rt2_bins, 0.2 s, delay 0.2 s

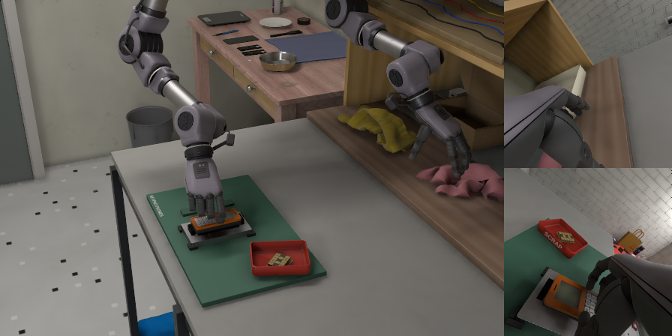R 360 -441 50, 3 -1 -100, 87 -49 4, 19, tips 16 23 109, 23 70 110, 5 43 74, -11 40 66, -27 38 59. L 642 -2 141, 1 -1 -100, -99 -14 -1, 96, tips 15 12 123, 26 -105 124, 5 -106 125, -16 -106 122, -40 -102 103. Base. Camera 1384 -1250 890, -65 59 -48, 68 74 -1

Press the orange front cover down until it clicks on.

0 127 128 127 128 128 128 202 128 127 129 128 128 128 128 128 128 128 128 128 128 128 128 128 128 128 128 128 128 0 128 128 128 128 128 128 128 128 128 128 128 128 128 128 128 128 128 128
